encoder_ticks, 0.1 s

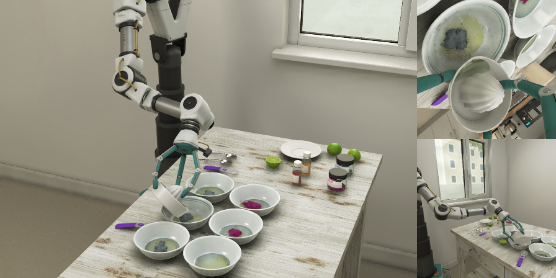R joints 30 33 -21 66 -11 -70 60, 678 -650 106, 36 -69 -62, 51 -41 75, 90, tips 0 -62 199, 22 15 199, -56 34 199. Torso joints 505. Camera 1860 -1783 1064, -61 66 -43, 74 67 -1
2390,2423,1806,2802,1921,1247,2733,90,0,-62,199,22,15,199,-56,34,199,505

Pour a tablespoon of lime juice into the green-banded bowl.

2398,2416,1785,2786,1887,1238,2740,75,0,-23,195,-23,-10,177,-4,3,189,505
